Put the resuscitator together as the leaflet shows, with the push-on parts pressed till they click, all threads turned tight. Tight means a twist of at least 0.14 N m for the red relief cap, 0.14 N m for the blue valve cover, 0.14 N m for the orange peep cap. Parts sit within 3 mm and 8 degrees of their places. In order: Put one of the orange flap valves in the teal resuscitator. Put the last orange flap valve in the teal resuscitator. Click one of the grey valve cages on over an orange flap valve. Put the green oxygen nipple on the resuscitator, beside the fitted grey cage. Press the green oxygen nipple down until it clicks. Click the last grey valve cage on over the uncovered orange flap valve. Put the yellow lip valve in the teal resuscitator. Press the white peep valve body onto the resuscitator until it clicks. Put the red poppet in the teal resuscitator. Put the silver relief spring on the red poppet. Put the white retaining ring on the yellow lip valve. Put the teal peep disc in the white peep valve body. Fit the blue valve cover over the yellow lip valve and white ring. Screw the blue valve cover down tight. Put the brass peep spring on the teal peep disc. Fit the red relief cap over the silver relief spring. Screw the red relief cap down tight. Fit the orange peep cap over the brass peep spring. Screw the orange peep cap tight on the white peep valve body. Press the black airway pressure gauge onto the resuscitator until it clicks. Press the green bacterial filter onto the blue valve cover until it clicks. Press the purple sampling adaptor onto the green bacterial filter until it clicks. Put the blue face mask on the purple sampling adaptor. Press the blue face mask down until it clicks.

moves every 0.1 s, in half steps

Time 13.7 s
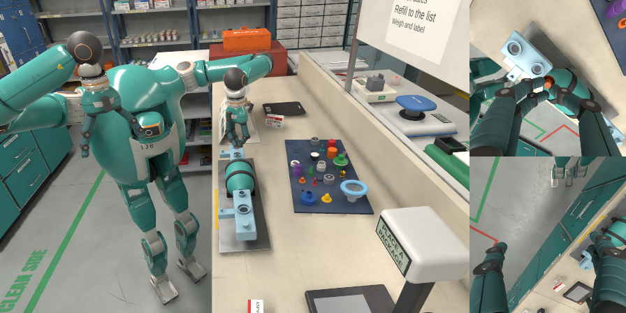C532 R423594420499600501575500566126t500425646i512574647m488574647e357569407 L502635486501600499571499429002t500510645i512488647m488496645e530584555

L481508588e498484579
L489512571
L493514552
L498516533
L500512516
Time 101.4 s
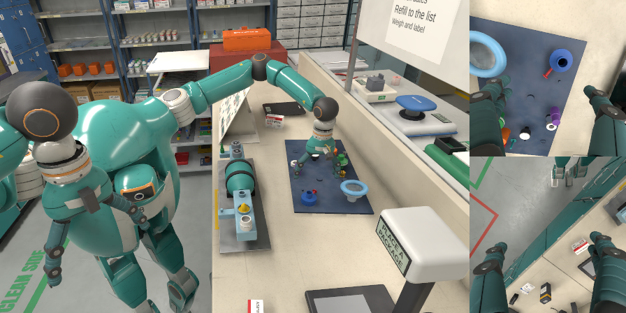C532 R449594333499600501564500577126t500425646i512574647m488574647e386569310 L568649453500600500400500493116t500567646i512434647m488434648e525576511

Lt500491499i500510499m500509499
Lt500494500i500511500m500511500
Lt500495500i500511500m500512500
Lt500494500i500512500m500512500
Lt500493500i500511497m500511497
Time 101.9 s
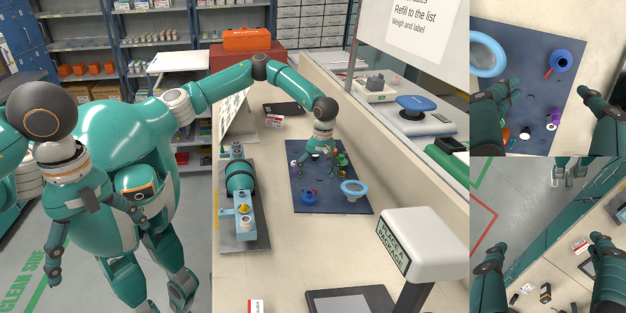C532 R449594333499600501564500577126t500425646i512574647m488574647e386569310 L568649453500600500400500493085t500555646i512453647m488452647e525576511

Lt500492500i500511492m500512492
Lt500492500i500513485m500513486
Lt500492497i500511487m500512487
Lt500491493i500510492m500510492
Lt500491490i500510497m500510497
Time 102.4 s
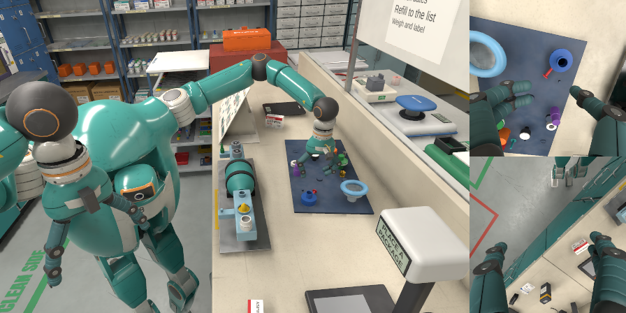C532 R449594333499600501564500577126t500425646i512574647m488574647e386569310 L568649453500600500400500493053t500541641i512471631m488471631e524576511

Lt500487487i500511499m500510499
Lt500489490i500512499m500513499
Lt500492494i500505500m500506500
Lt500495498i500505500m500505500
Lt500495500i500503500m500503500
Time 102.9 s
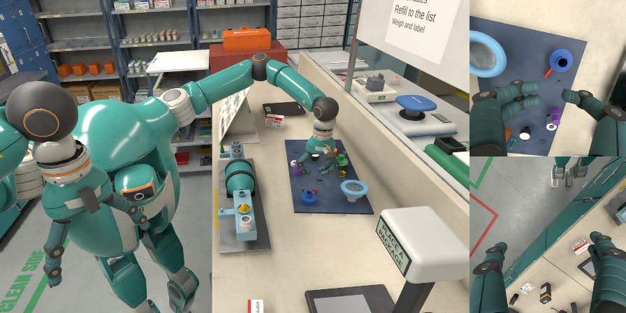C532 R449594333499600501564500577126t500425646i512574647m488574647e386569310 L568649453500600500400500493027t500527629i512483631m488483631e524576511

Lt500494500i500503500
Lt500493500
Lt500494500
Lt500495500
Lt500498500
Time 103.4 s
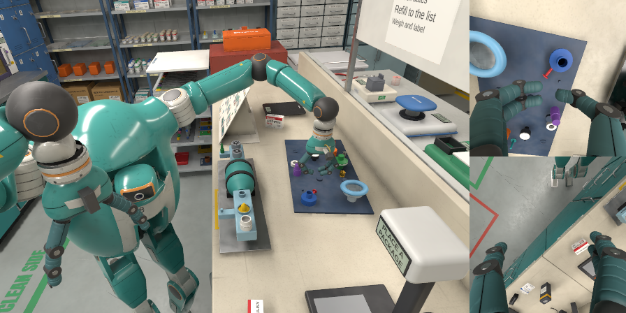C532 R449594333499600501564500577126t500425646i512574647m488574647e386569310 L568649453500600500400500493017t500519630i512485631m488485631e525576511

Lt500497498i500503499m500503499
Lt500497500i500501500m500499500
Lt500496499i500503499m500502499
Lt500499501i500499501m500499501
Lm500499500
hold
Li500499500
hold
